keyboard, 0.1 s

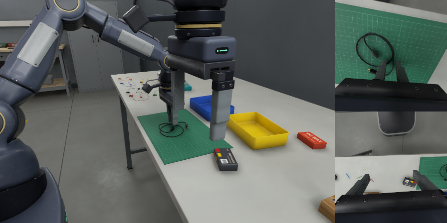R 41 136 305, 0 100 0, -40 0 92, 110. L 13 325 692, 7 100 3, -41 0 91, 23. Camera 346, -1 39 92, 100 2 0

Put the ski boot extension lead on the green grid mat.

L> z4
